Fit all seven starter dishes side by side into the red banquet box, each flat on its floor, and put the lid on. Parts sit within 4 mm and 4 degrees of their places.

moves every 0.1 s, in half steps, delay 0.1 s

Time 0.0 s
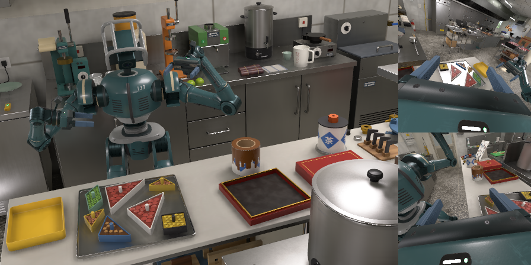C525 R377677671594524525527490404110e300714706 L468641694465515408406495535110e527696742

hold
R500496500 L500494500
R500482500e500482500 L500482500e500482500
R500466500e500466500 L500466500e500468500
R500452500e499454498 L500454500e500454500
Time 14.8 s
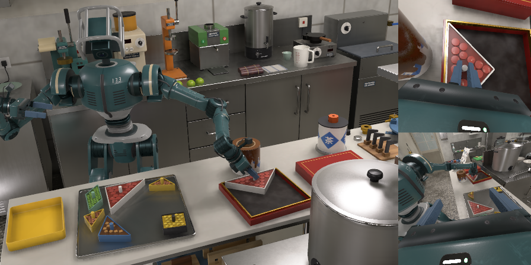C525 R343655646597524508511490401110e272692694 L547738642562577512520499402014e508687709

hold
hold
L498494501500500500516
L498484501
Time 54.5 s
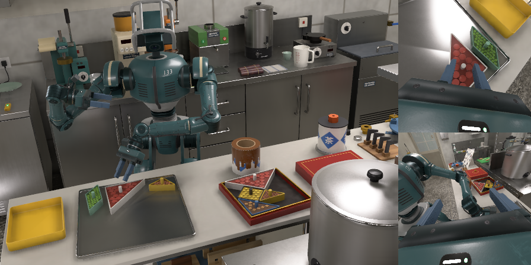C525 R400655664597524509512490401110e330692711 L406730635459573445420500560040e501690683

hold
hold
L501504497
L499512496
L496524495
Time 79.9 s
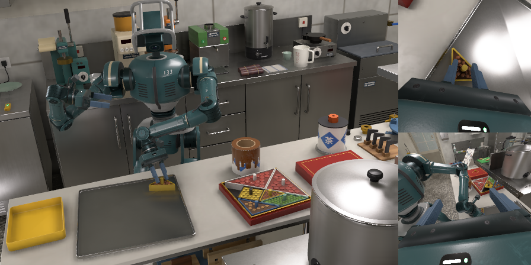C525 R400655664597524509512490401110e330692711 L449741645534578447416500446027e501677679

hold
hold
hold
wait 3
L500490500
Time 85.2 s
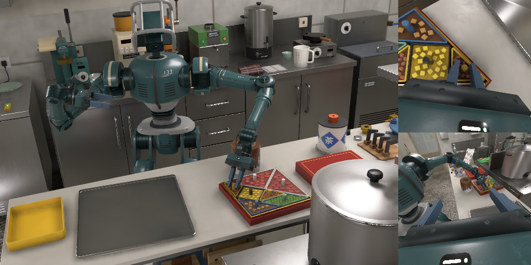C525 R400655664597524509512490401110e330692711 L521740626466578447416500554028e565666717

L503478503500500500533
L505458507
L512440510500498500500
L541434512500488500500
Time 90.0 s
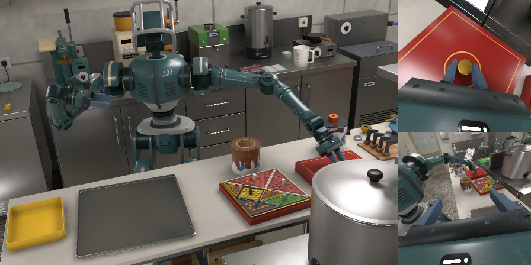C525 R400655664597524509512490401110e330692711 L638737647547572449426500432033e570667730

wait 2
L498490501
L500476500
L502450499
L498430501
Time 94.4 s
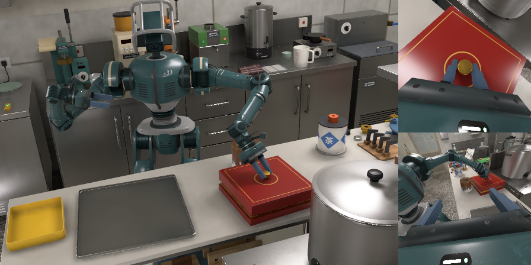C525 R400655664597524509512490401110e330692711 L555727621549574454432499427033e560661709

L496508501
L494506502
L493504505
L495504504
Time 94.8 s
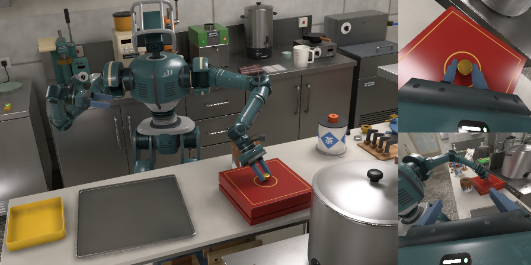C525 R400655664597524509512490401110e330692711 L554729621549574454432499427033e559662708

L498506501499500498500
L498508501e497496493
L498506501497500497500
hold
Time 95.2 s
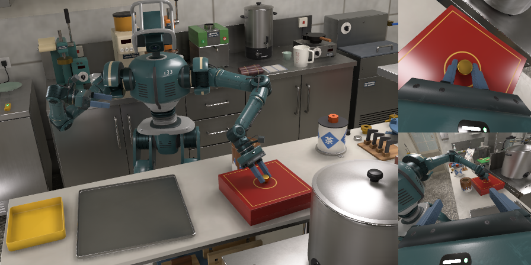C525 R400655664597524509512491401110e330692711 L554731621549574454432500427033e559663708

L498502501500500500500
hold
hold
L498504501500500500511
hold
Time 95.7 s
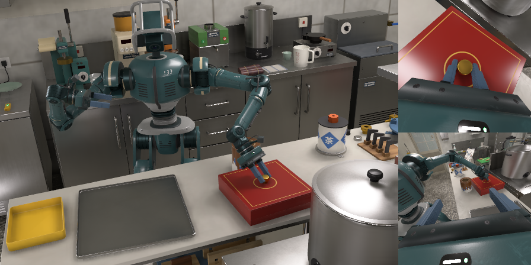C525 R400655664597524509512490401110e330692711 L554731621550573453432500427033e559662707

hold
hold
L501498502500500500540
L501490502500500500540
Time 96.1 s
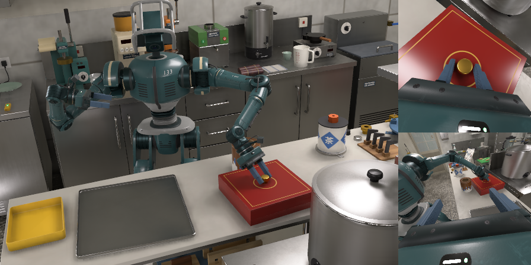C525 R400655664597524509512490401110e330692711 L553731621550573453432500427048e558663707

L499480503500500500540
L495464504500500500540
L491446510500500500539
L483430517
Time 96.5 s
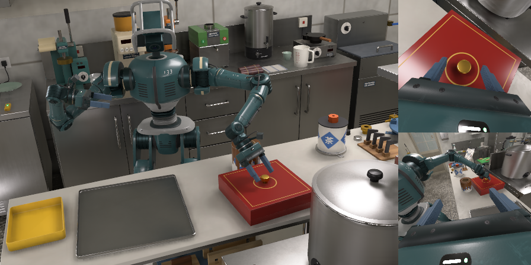C525 R400655664597524509512490401110e330692711 L553726622550573453432500427084e559661708

L474422527
L466420534
L463426538
L468436534e504472511
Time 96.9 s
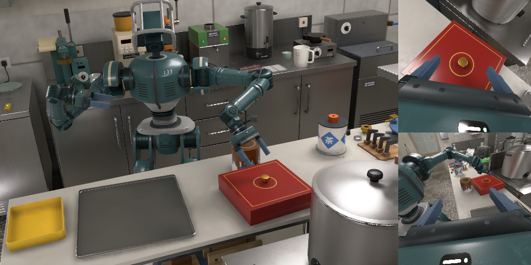C525 R400655664597524509512490401110e330692711 L546709628550573453432499427110e562657712

L474448527e500476504
L481464518
L487480511
L494492507
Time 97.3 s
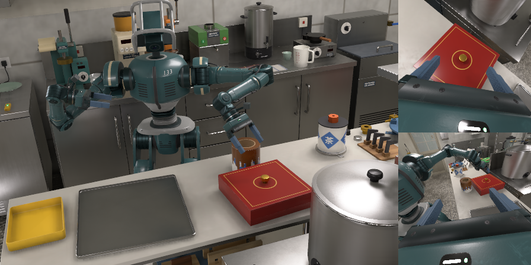C525 R400655664597524509512490401110e330692711 L541699633550573453432499427110e563652714

hold
hold
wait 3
L499502498
hold
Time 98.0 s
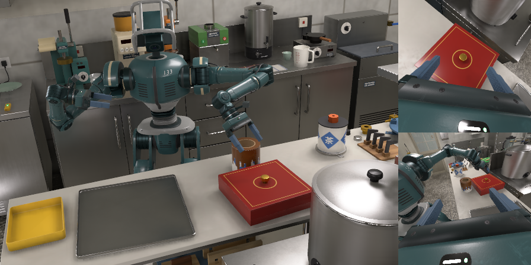C525 R400655664597524509512490401110e330692711 L541699633550573453432499427110e562652714

hold
hold
hold
hold
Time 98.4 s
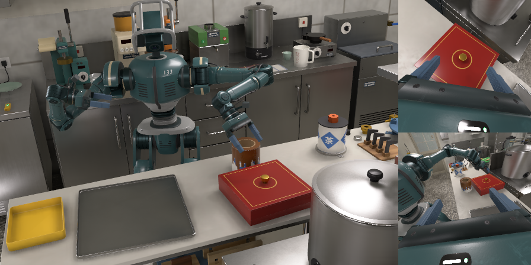C525 R400655664597524509512490401110e330692711 L541699633550573453432499427110e562652714

hold
hold
hold
hold
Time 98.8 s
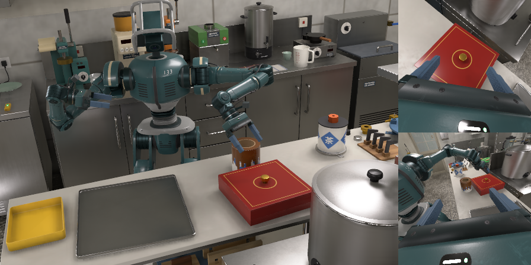C525 R400655664597524509512490401110e330692711 L541699633550573453432499427110e562652714

done
